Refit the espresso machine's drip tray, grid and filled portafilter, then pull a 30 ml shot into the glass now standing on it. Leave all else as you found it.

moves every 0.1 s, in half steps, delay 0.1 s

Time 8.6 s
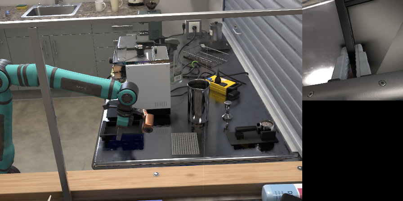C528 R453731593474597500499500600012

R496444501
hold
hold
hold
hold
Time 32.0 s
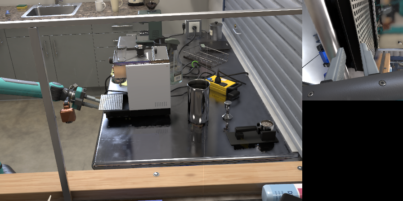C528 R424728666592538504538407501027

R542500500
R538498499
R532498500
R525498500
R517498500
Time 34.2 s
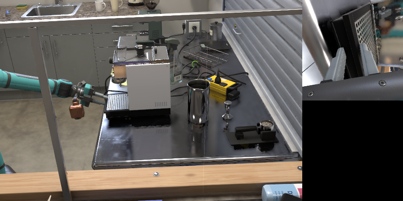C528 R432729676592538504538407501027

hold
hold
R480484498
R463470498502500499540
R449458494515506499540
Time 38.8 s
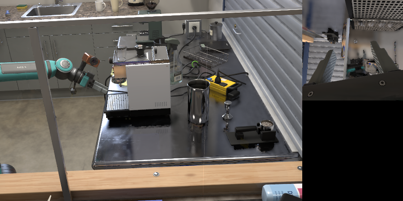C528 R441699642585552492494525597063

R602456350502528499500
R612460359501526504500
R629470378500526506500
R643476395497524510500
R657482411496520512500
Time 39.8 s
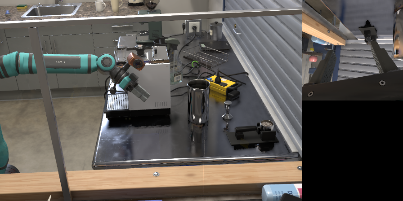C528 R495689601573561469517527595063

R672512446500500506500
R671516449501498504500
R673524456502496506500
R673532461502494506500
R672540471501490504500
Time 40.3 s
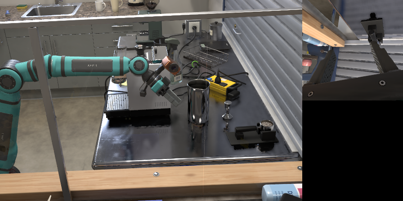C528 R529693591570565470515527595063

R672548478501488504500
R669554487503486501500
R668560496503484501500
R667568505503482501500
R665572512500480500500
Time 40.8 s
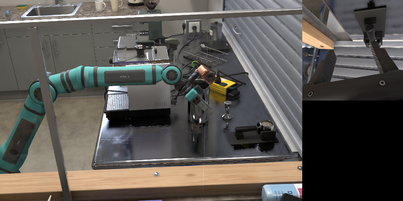C528 R562703588570568477506526596063

R663578517499480498500
R653578520499480496500
R610558517501484496500
R561532510
R519506506
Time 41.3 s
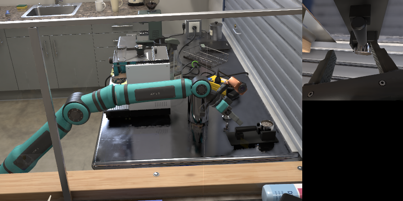C528 R592718591572568486494525597063

hold
hold
hold
hold
hold
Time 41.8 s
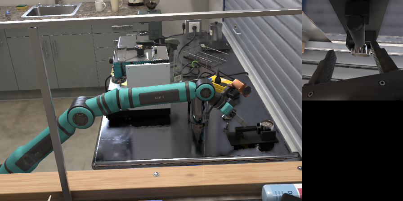C528 R593718591573567487493525597063

R497496503
R498494505
hold
hold
R496496501
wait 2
R520508503500498487481
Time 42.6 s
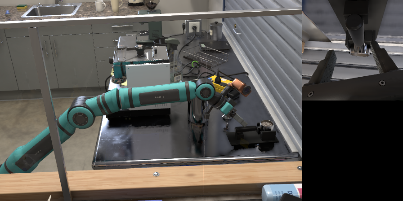C528 R593718591573567487493525597063

R542520504500496477500
R560532507500494470500
R561536506500494470500
R553534505502494476500
R542532504502496482500
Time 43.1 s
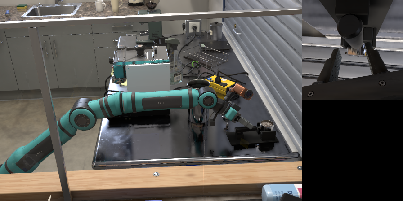C528 R603724592583555490494526596044

R531532504
R523530505500498494500
R512520504
hold
hold
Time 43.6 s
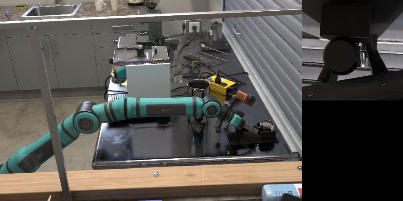C528 R608730593586551492494525597044

hold
R498496501500500500460
R498498501500500500460
R498496501500500500471
hold
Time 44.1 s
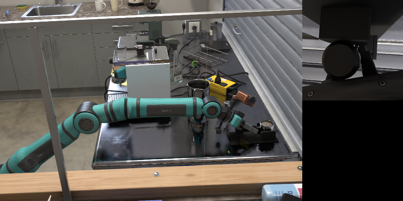C528 R608730593586551492494525597024

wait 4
R498482501
R498466501
R496448501
R496434501
R494420502
R496418501
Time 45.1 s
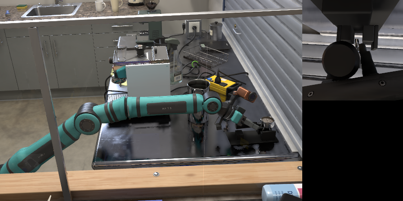C528 R608722593585552492494525597024

R496436501
R496460501
hold
hold
hold
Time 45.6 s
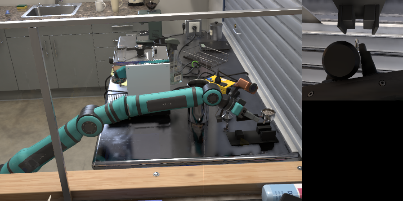C528 R608715592585551492494525597024

R455476510499504503500
R414458513500508506500
R372438522501510510500
R353428522501512510500
R351438523501512510500
R353444522501512508500
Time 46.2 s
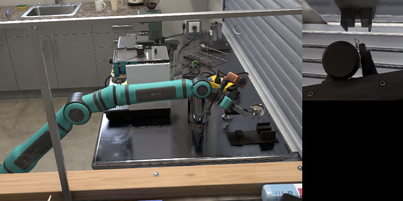C528 R590707595582555488498525597024

R350444525499510504500
R348444526501508502500
R346450526501508502500
R346454526
R347462528499506503500
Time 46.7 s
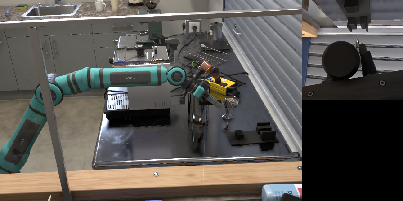C528 R561697599580557482504524597024

R345468529
R344476531498504501500
R343482530500504500500
R342488528
R343494530
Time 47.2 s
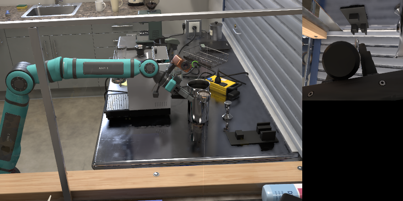C528 R532692605579558480507525597024

R342502528500502500500
R342508528
R343514530500500500500
R345518531502498499500
R347524536502496499500
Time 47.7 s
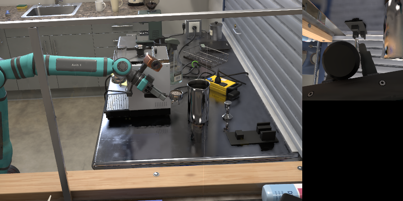C528 R501694610579557479508525597024

R351528541502494499500
R351530546503490497500
R353530547504488494500
R351526548504486494500
R351522548502488493500
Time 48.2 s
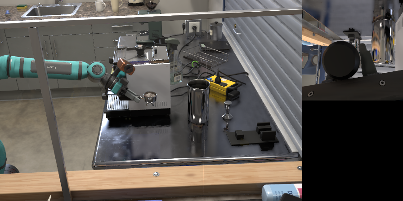C528 R473700618582556484503523597024

R353518553500488494500
R357516558498488494500
R368518576498484494500
R380520593498480494500
R397518612498476494500
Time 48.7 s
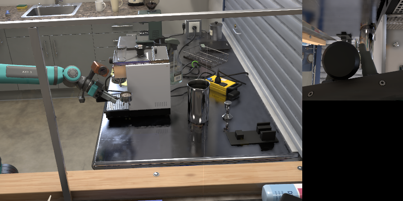C528 R445704629585552491496524597024

R416514623496474495500
R447508620496478495500
R480502611494484494500
R514498595491490493500
R537492580488494491500
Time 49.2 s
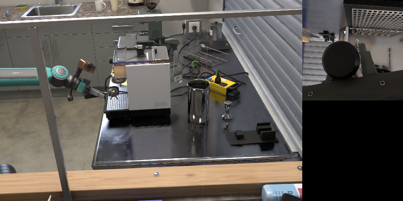C528 R433707651587549501484527595024

R542488559488498489500
R535480541488498489500
R521480522
hold
R501492504
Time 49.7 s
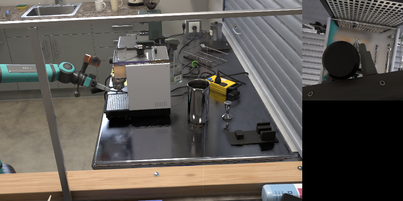C528 R439705661590544499483535592024

hold
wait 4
R499496498
R499498496
hold
R499498496
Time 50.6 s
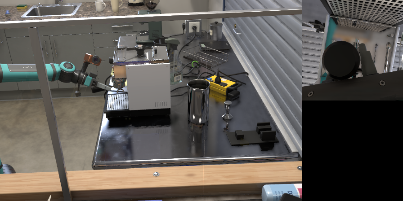C528 R440705661590544499483536592024

hold
hold
hold
R497492499
R498488501
R498484501
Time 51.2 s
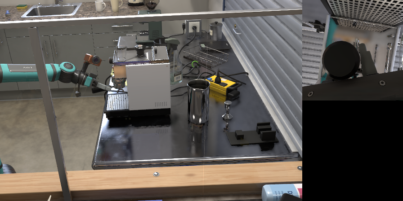C528 R440705661590544499483536592024

R498484501
R499486498
R502490493
hold
R502496493
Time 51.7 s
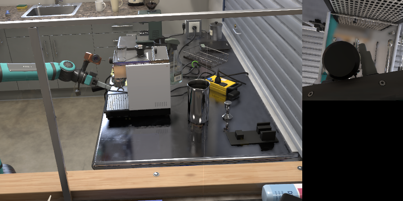C528 R440703661590544500483536592024

R501494496505502502500
R499492496510502505500
R497490499515502507500
R496488501516502509500
R496488501513502508500
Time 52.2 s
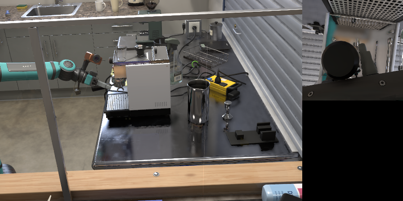C528 R440703661588547503481530594024

R496488501
R498490501505502502500
hold
R497494499
hold
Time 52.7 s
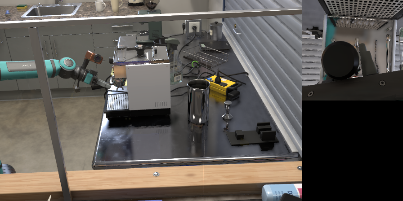C528 R440702662587550504481525595024

hold
R497490499499502498500
R497486497497500499500
R497486492497490499500
R499490490499478498500
R502494487499470498500
R503494484501466497500
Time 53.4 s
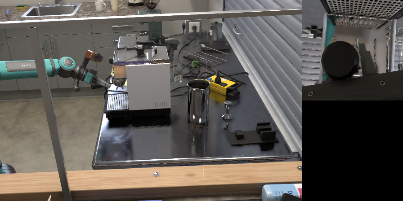C528 R440700661586550509476526593024

R503494484499466498500
R504492486501466497500
R505492485499468498500
R506494487497468497500
R506494487496468495500
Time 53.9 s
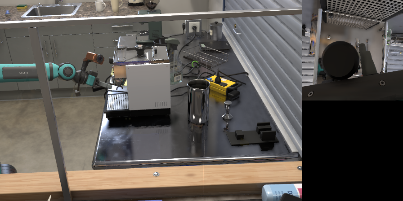C528 R441700658582550528455526585024

R508494487493466492500
R510494486490466491500
R510494486488462489500
R512494485487460488500
R514494486489458487500
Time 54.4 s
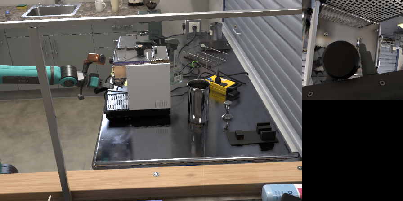C528 R443700656576548544438533571024

R515494488489458487500
R516496490492458488500
R514496491494460489500
R511496490495464491500
R513496489497468492500
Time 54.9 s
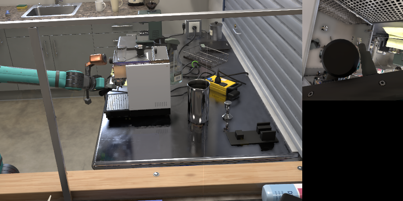C528 R445700655565546560424541551024

R515496488497468497500
R517498488497468499500
R515498488497474499500
hold
hold
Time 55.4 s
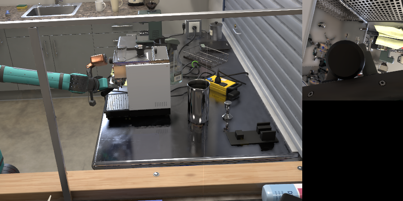C528 R446699655557545569419542540024

hold
hold
R507500491498500501526
R503500490498508501500
R500502494498510501500
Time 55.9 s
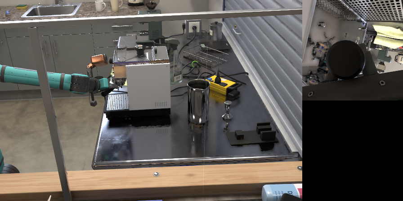C528 R447699654557545568419543540039

R492502496
R483484481
R472466461500500500535
R461454448499508509500
R456456446496518518500
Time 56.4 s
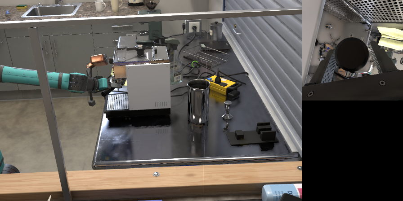C528 R445697650560546566420543543082

R459464455491534529500
R467466465489546536500
R476458481490556533500
R485444493492562526500
R491430505496564514500
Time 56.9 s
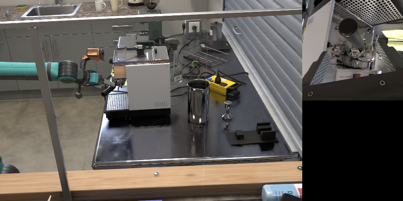C528 R438690643563561547426530560085

R495422515499566504500
R495418521504566494500
R496414525509564484500
R499412528517562475500
R502412529522558467500
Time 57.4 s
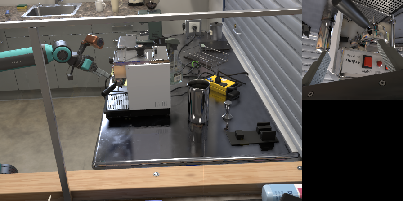C528 R438675646577562518458528586085

R506410534528554460500
R511408537532548453500
R518408538537544447500
R524408538539540442500
R527418535538532446500
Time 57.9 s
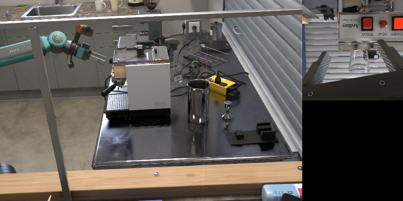C528 R440658652593536498497515599085

R519444525527520461500
R511470513
hold
hold
hold
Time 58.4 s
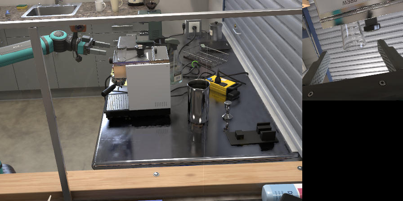C528 R443650657598517491510500600085

hold
R530504494500500494500
R561510491499500485500
R583514490498500484500
R583516490499500485500
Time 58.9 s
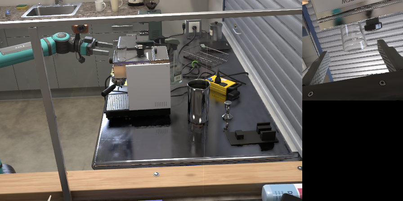C528 R450651656599512490510500600085

R571508490
R558504490
R540500494
hold
hold
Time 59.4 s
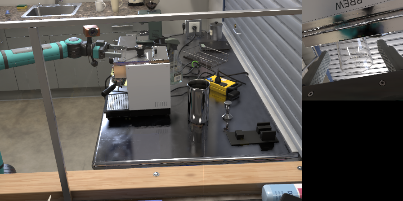C528 R461653654599509490510500600085

hold
hold
R497498499500500500496
hold
R497498499500500500496
hold
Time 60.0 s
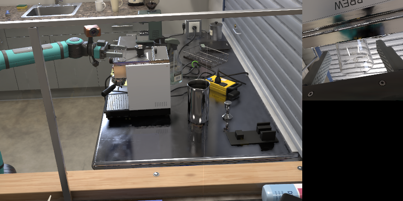C528 R461653654599509490510500600077

R497496499500500500496
hold
R497496499500500500496
hold
R497498499500500500496
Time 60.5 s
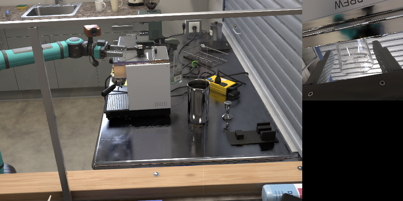C528 R461653654599509490510500600069

hold
R497498499500500500496
hold
R498498501500500500496
hold
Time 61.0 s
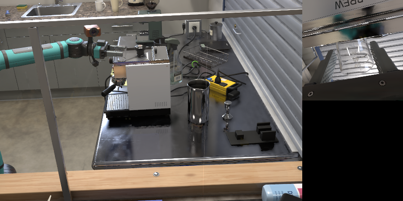C528 R461653654599509490510500600057

R497498499500500500496
hold
R497498499500500500496
hold
R497498499500500500496
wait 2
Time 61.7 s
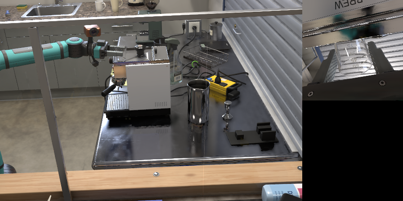C528 R461653654599509490510500600054

hold
R494478500
R485460501
R456454503
R425462505
R399478508
R389498511
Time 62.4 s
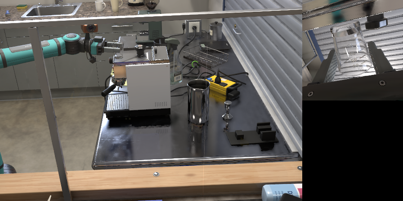C528 R455647655599509490510500600054

R407540513
R431582514499502503500
R454618514499500504500
R464634513
R468638511501496502500
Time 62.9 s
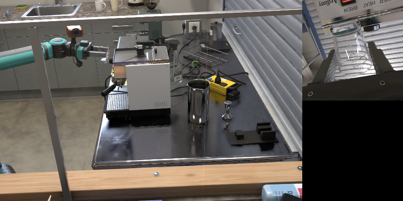C528 R440659658599510490510500599054

R472640510499494498500
R476642510499492496500
R481642513499490496500
R486642515499488498500
R493642517500486500500
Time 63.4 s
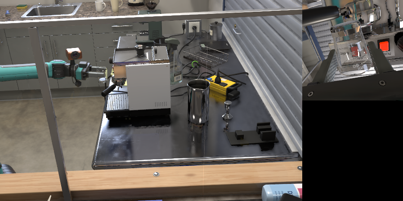C528 R435686660600508494506501600054

R501642521501486502500
R508636523501484502500
R508600518
R505556509501492502500
hold
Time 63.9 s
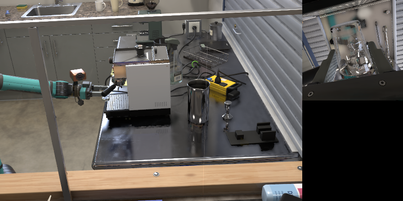C528 R436712664600508503497500600054

hold
hold
hold
R523498500
R549498502
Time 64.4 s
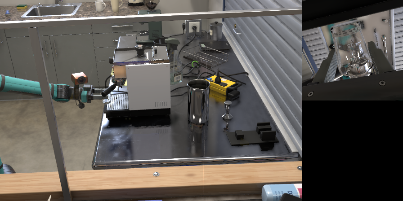C528 R436713664600509504496500600054

R568500501
R571500503
R566498502
R560498502
R549500502
